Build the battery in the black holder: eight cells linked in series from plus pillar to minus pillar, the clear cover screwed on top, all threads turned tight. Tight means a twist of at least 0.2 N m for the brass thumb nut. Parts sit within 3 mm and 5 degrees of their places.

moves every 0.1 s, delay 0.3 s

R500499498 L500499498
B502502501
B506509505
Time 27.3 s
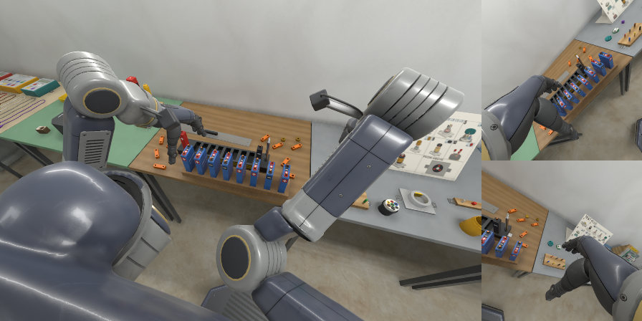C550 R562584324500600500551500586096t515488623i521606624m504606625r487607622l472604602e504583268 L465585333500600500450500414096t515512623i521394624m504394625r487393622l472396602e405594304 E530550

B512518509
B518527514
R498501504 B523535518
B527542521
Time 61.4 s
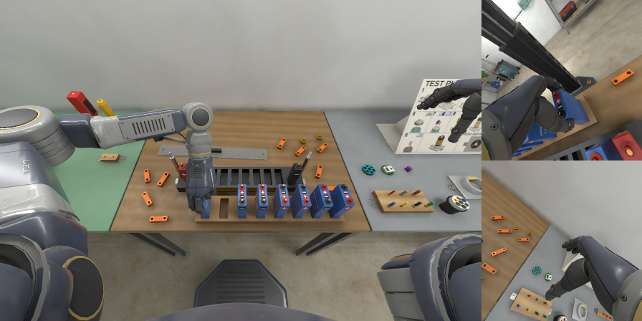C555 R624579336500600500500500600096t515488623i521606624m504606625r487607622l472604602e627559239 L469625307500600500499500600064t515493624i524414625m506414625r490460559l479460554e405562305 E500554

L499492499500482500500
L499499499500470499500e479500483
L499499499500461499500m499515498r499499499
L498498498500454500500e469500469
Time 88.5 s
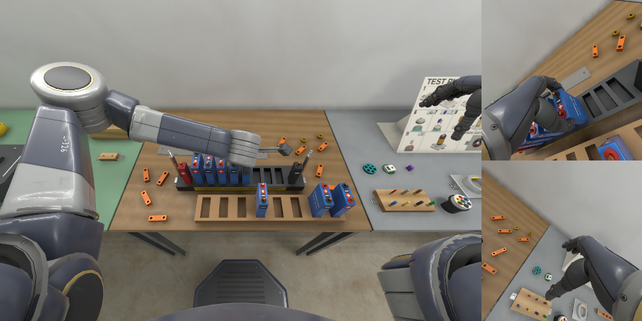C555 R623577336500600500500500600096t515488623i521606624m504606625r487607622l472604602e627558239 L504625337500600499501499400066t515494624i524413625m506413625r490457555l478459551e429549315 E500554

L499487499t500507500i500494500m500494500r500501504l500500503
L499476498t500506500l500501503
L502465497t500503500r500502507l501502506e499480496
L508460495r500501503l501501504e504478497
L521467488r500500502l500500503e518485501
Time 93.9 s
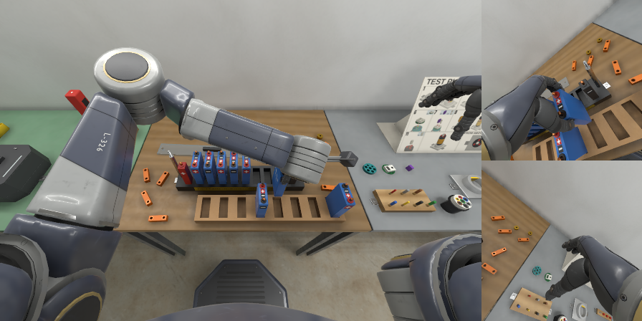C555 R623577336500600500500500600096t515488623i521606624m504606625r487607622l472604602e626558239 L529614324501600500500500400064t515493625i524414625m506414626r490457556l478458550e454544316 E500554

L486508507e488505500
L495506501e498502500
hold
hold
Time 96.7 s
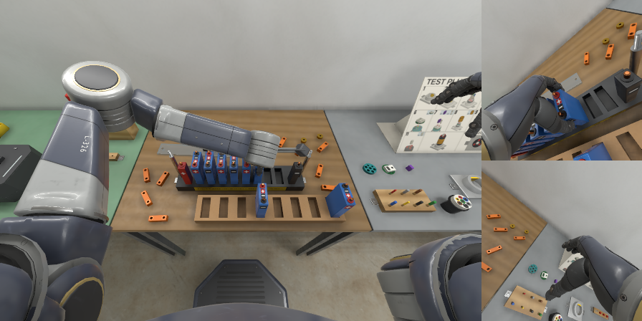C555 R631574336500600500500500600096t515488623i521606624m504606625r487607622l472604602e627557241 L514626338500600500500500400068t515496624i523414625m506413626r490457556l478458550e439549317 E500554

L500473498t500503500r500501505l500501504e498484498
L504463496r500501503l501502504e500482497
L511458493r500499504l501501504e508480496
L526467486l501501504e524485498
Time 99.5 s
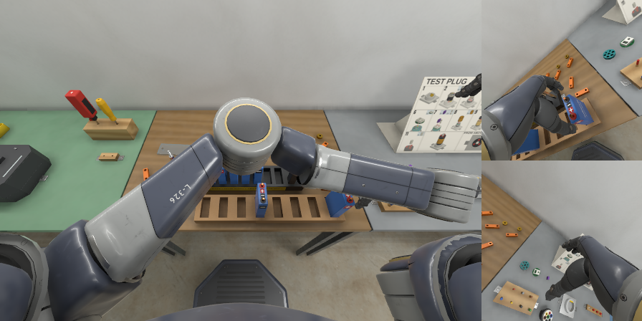C555 R641570336500600500500500600096t515488623i521606624m504606625r487607622l472604602e626553243 L577615307500600500500500400082t515502624i523405625m506405626r490460566l479461559e500552295 E500554

L498513499t500496500i500504500m500504500
L499508499500500500500t500488500i500512500m500512500
hold
L499500499t500489500i500510500m500510500
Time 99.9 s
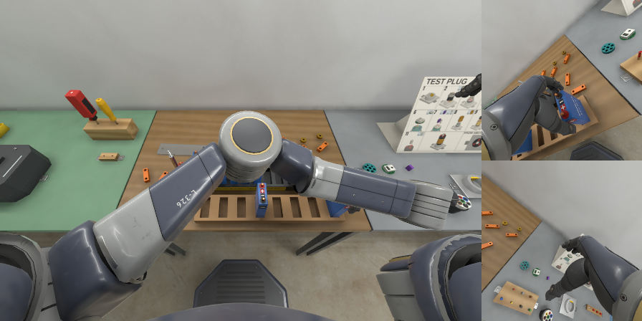C555 R641570336500600500500500600096t515488623i521606624m504606625r487607622l472604602e626553243 L577625307500600500500500400082t515502624i523405625m506405626r490460566l479461559e501557295 E500554

Lt500495500i500501500m500501499r500500499
Lt501484500i499505500m500505499r500500497l500499498
Lt501473498i499511500m500511498l501500497
Li499512500m500512498r500500497l501499497
Lt501472496i499516499m500515497r500500497l501499498
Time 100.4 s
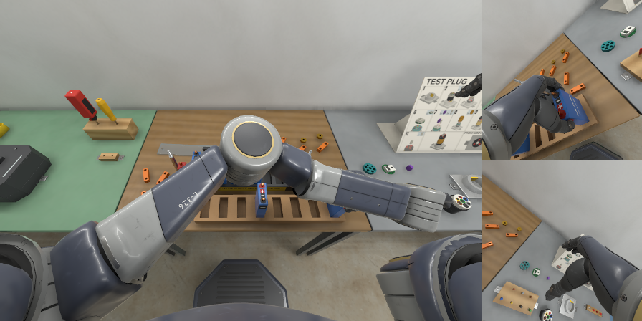C555 R641570336500600500500500600096t515488623i521606624m504606625r487607622l472604602e626553243 L577627307500600500500500400066t515495624i524414625m506413626r490460566l479461559e501559294 E500554

Lr500500497l501500498
Lr500500497l500500498
Li499515499r500500497l500500498
hold
L498499499t502472496r500499498l500499498
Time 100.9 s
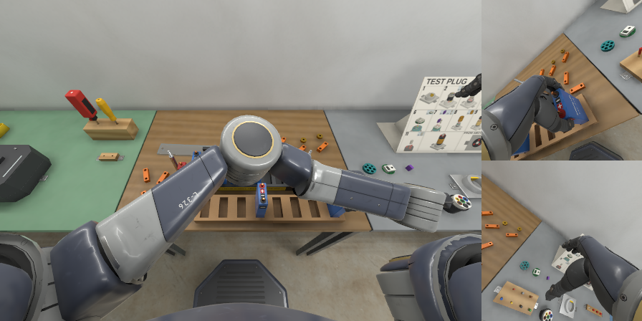C555 R641570336500600500500500600096t515488623i521606624m504606625r487607622l472604602e626553243 L577627307500600500500500400064t515492625i523413625m506413625r490460561l479460555e501559294 E500554

hold
L498499500
Lr499499499l500499498
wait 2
L498485499m500514498r500499499e501490499
L496472499e499482501
L487467502
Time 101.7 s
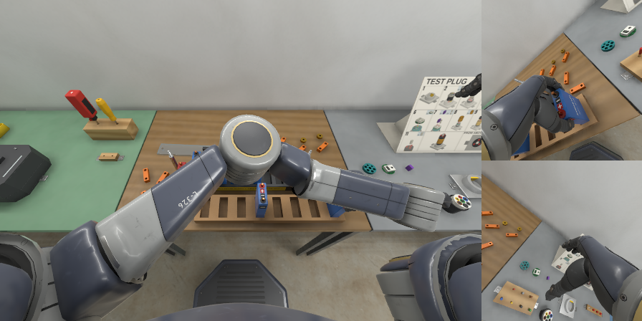C555 R641570336500600500500500600096t515488623i521606624m504606625r487607622l472604602e626553243 L577627307500600500500500400064t515493624i523413625m506413625r490459557l478458551e501559295 E500554

L474471503
L460481506
L451492508e463487526
L448498509e458489525
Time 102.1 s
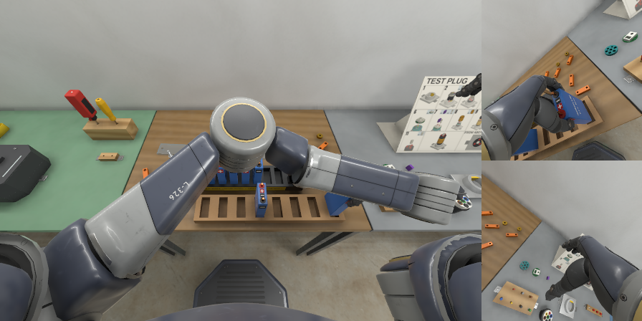C555 R640569336500600500500500600096t515488623i521606624m504606625r487607622l472604602e626552243 L573617308500600500500500400064t516493625i523413625m506413625r490458556l478458551e498552297 E500554

L448498509e457492522
L449498511e455493519
L450498516e455492515
L456498525e456493511
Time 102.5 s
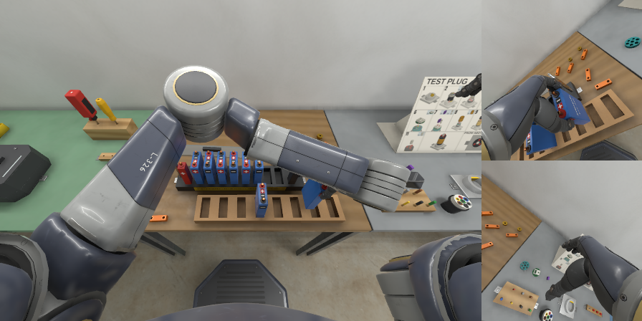C555 R641569336500600500500500600096t515488623i521606624m504606625r487607622l472604602e626552243 L553614312500600500500500400064t516493625i523413625m506413625r490458556l478458551e482547308 E500554

L464498535e458496508
L472498541e464498505
L478499540e471500503
L485504529e482504502
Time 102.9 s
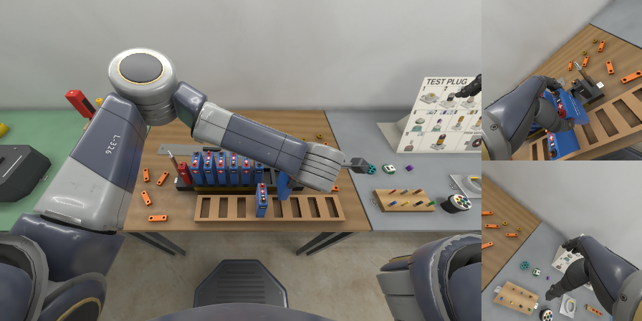C555 R641570336500600500500500600096t515488623i521606624m504606625r487607622l472604602e626553243 L533614321500600500500500400064t516493625i523414625m506413625r490458556l478458551e462544315 E500554

L491508515e493505501
L496505505e498504501
L499500501e501500500
hold
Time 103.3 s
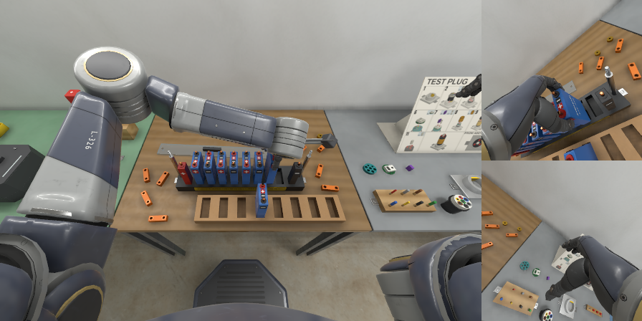C555 R641570335500600500500500600096t515488623i521606624m504606625r487607622l472604602e626553242 L525616336500600500500500400064t516493625i523413625m506413625r490458556l478458551e449544316 E500554

hold
hold
hold
hold
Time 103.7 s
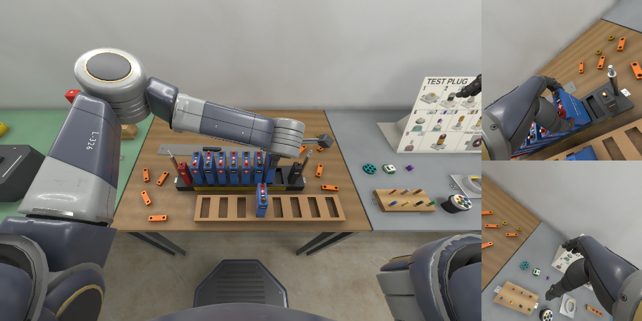C555 R641570335500600500500500600096t515488623i521606624m504606625r487607622l472604602e626553243 L524617337500600500500500400064t516493625i523413625m506413625r490458556l478458551e448544317 E500554

L500499498
L500502498
L499505499
L499508499
L499511499
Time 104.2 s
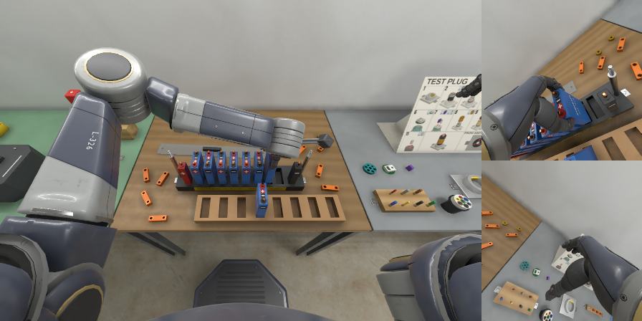C555 R641569335500600500500500600096t515488623i521606624m504606625r487607622l472604602e626553243 L524617337500600500500500400064t516493625i523413625m506413625r490458556l478458551e449544317 E500554

L499513499
L499512499
L499507499
L499501499
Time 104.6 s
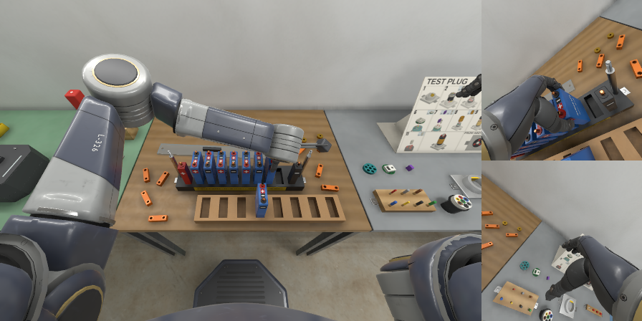C555 R641569335500600500500500600096t515488623i521606624m504606625r487607622l472604602e626553243 L525621337500600500500500400064t516493625i523413625m506413625r490458556l478458551e449547317 E500554

hold
hold
L499499499t500486499i500507500m500507499
L499498499t500501500i500501500m500501500
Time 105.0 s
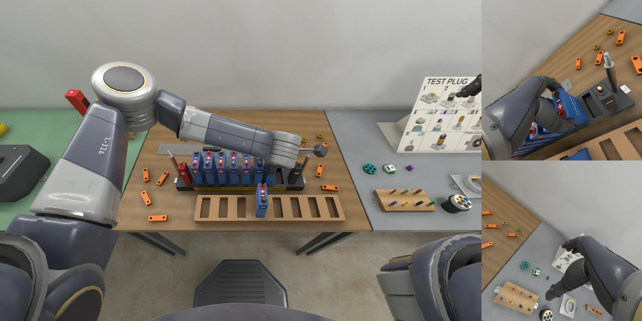C555 R641569335500600500500500600096t515488623i521606624m504606625r487607622l472604602e626553243 L525626337500600500500500400064t516493625i523413625m506413625r490458556l478458551e450550317 E500554

Lt500501500i500498500m500498500
Lt500502500i500497500m500497500
Lt500502500i500496500m500496500
L499497498t500507500i500492500m500493500r500501502l500501501
L499488499i500494500r500503503l501503503e499491499
L498477499t500504500i500497500r500501506l501502505e497485498
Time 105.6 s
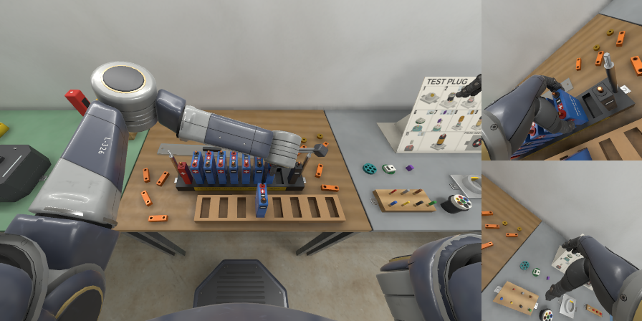C555 R641569335500600500500500600096t515488623i521606624m504606625r487607622l472604602e626553243 L525626337500600500500500400070t515496624i524411625m507411625r490458556l478458551e450550317 E500554

L498464498e495481497
L498458495r500500503l500500502e494478496
L494465482r500500502l500500503e494479495
L489477467r500500502e494484496
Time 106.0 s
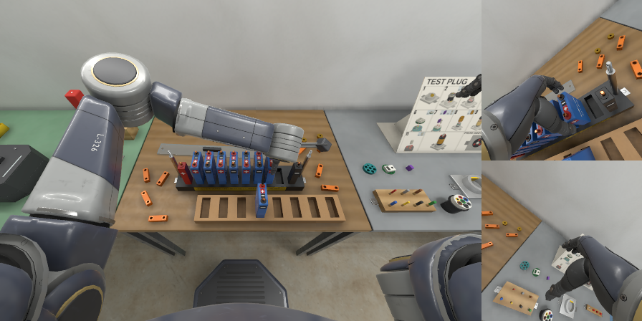C555 R641570336500600500500500600096t515488623i521606624m504606625r487607622l472604602e626553243 L525621337500600500500500400083t515502624i524405626m507405625r490460560l479461554e449546317 E500554

L486492458r500500502l500500503e496492498
L485504455r500500502e501497499
L485510455r500500502e506501500
L486512459e509504501
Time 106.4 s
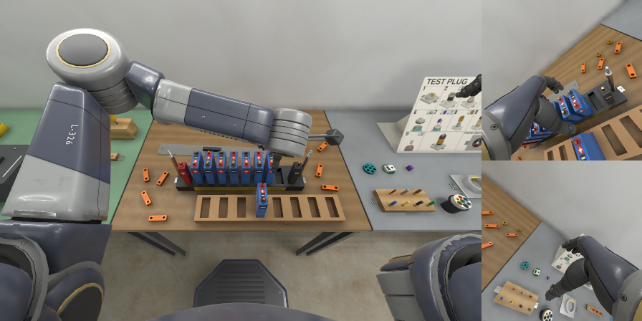C555 R641570336500600500500500600096t515488623i521606624m504606625r487607622l472604602e626553243 L522606327500600500500500400082t515502624i524405626m507405625r490460564l479461558e446538315 E500554

L490515470e509507502
L494516483e508509502
L497510493e505505501
L499503497
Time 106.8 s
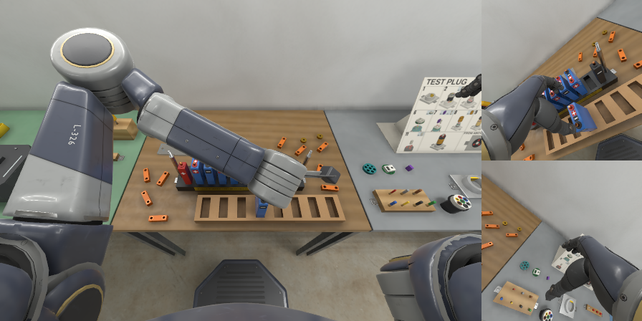C555 R641570336500600500500500600096t515488623i521606624m504606625r487607622l472604602e626553243 L516610310500600501500501400082t515502624i524405626m507405625r490460566l478461559e448537315 E500554

hold
hold
L499507499
L499516500
L500521500
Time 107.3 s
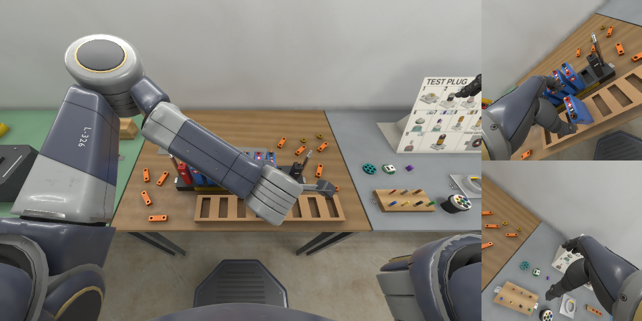C555 R641570336500600500500500600096t515488623i521606624m504606625r487607622l472604602e626553243 L515614307500600500500500400082t515502624i524405626m507405625r490460566l478461559e450540316 E500554

L500522499
L499518499
L499513499t500496500i500504500m500504500e503505501
L499507499t500488500i500511500m500512500
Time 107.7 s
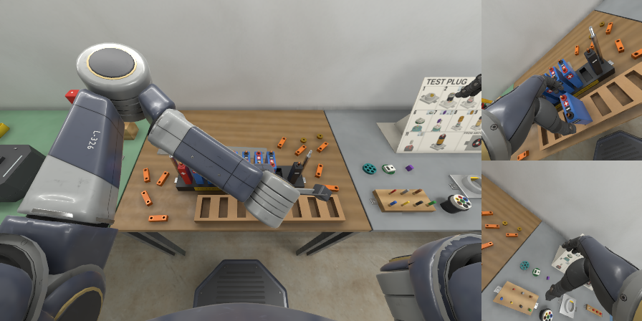C555 R641570336500600500500500600096t515488623i521606624m504606625r487607622l472604602e626553243 L515620307500600500500500400082t515502624i524405626m507405625r490460566l478461559e451543316 E500554

L499503499t500488500i500511500m500512500
Lt500489500i500510500m500510500
Lt500495500i500501500m500501499
Lt501484500i499505500m500506499r500500497l501500498
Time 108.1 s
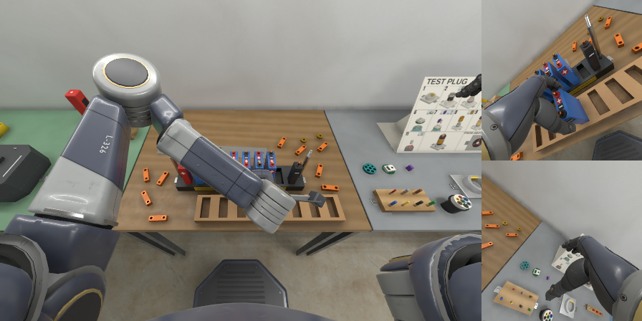C555 R641570336500600500500500600096t515488623i521606624m504606625r487607622l472604602e626553243 L515626307500600500500500400074t515498625i524410626m507409625r490460566l478461559e453546317 E500554

Lt501473498i499510500m499511498
Li499512500r500500497l501499497
Lt501472496i499515499m499515498r500500497
Lr500500497l500500498
Lr500500497l500500498
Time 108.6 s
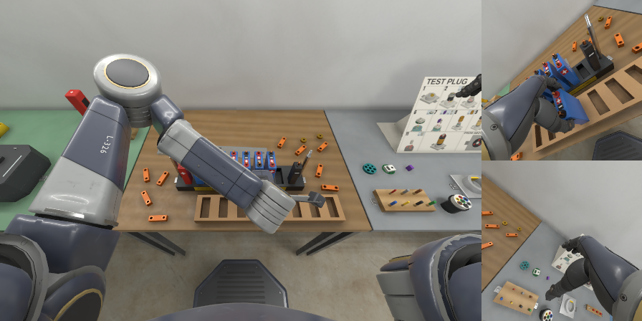C555 R641569336500600500500500600096t515488623i521606624m504606625r487607622l472604602e626553243 L515626307500600500500500400065t515493625i524413625m506413625r490460564l479461558e453547317 E500554

Lm500515498r500500497l500500498
hold
L499493499r500499497l500499498
L499480499
L500468500e493481497
L501460500r500499499l500499498e493477495
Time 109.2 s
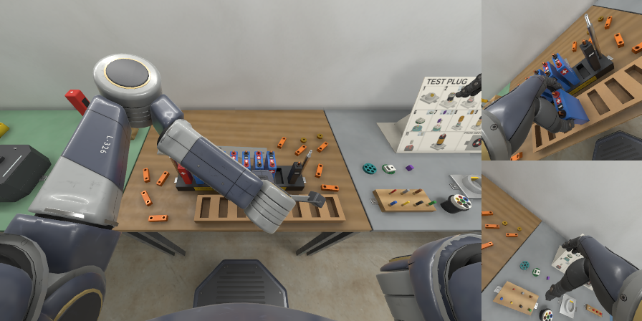C555 R641569336500600500500500600096t515488623i521606624m504606625r487607622l472604602e626553243 L515626307500600500500500400064t515493624i523414625m506414625r490460559l479460554e453547317 E500554

L507467502e498484496
L517483507e509495498
L525495511r499499499e517502499
L527500512e520505499
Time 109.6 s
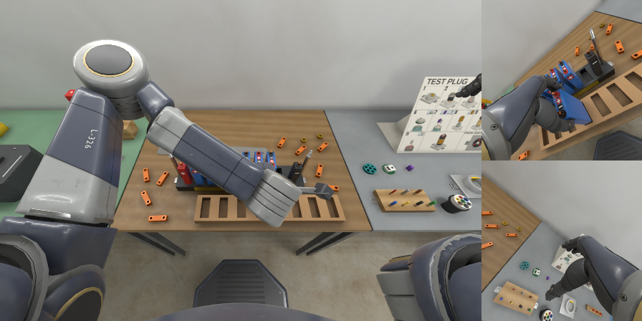C555 R641569336500600500500500600096t515488623i521606624m504606625r487607622l472604602e626553243 L516615307500600500500500400064t515493625i523414625m506414625r490459557l478459552e451540316 E500554

L527501511e519506499
L526500511e519505498
L520500515e514505498
L512501522e504504500
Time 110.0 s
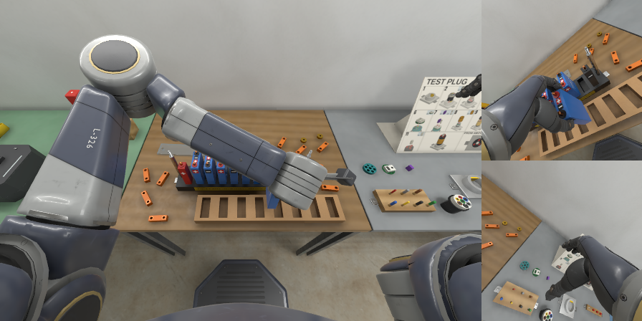C555 R641570336500600500500500600096t515488623i521606624m504606625r487607622l472604602e626553243 L525612311500600500500500400064t515493625i523414625m506414625r490458556l478458551e456540315 E500554

L505501527e498503501
L500500529e494503502
L499500529e493503502
L499500529e494504502
